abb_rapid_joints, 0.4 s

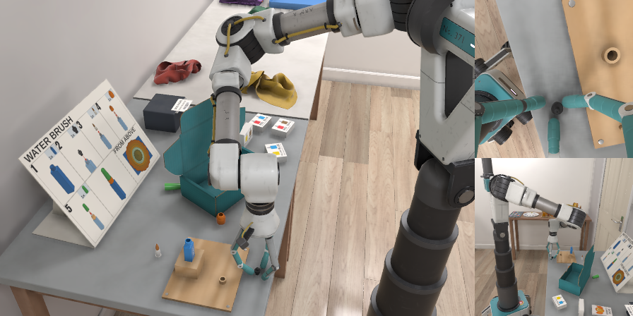R joints 68 35 -104 103 -114 69 -33, 371 -73 12, -2 1 -100, 30 -95 -1, 24, tips 0 -18 199, 16 9 199, -16 9 199. Torso joints 468. Base. Camera 601 629 893, -20 -78 -60, -97 25 0
MoveAbsJ [67.8,34.9,-104.3,102.8,-114.4,69.1,-33.0], vmax, fine, tool0;
g_MoveTo 24.1;
Set_thumb [0.0,-18.4,199.1];
Set_index [15.8,9.3,198.9];
Set_middle [-16.1,9.3,199.3];
Set_torso [467.9];
Set_base [0.0,0.0,0.0];

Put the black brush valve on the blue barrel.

g_MoveTo 14.7;
Set_thumb [0.0,-13.1,199.1];
Set_index [12.8,7.3,198.9];
Set_middle [-10.9,6.7,199.3];
Set_base [0.0,-0.1,0.0];
